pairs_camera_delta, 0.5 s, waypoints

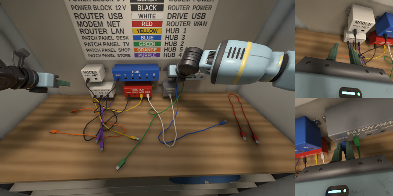R 152 -110 578, -1 9 100, 100 1 1, 14. L -381 -65 473, 8 -1 100, 100 5 -8, 34. Base. Head 0 40. Camera 479, 0 -77 -64

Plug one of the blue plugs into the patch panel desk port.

R: position x=+0 y=-4 z=+5 rotation rx=+0.0 ry=+0.0 rz=-0.1 grip=-14 | L: position x=+0 y=+0 z=+1 rotation rx=+0.0 ry=-0.1 rz=-0.1 grip=+1 | base forward=+0 left=+0 turn_left=+0.0
